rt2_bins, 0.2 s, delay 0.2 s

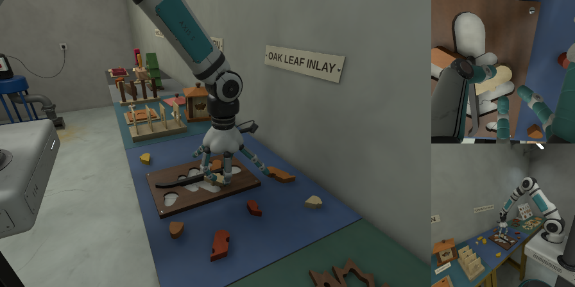R 562 17 54, 2 1 -100, -75 -66 -2, 42, tips 0 -29 147, 113 -36 129, 18 24 147, -17 23 147, -111 -36 131. Base. Camera 330 -461 439, 35 80 -48, 92 -40 -1

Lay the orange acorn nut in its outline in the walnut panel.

0 98 110 129 127 128 143 190 128 128 128 128 128 128 128 128 128 128 128 128 128 128 128 128 128 128
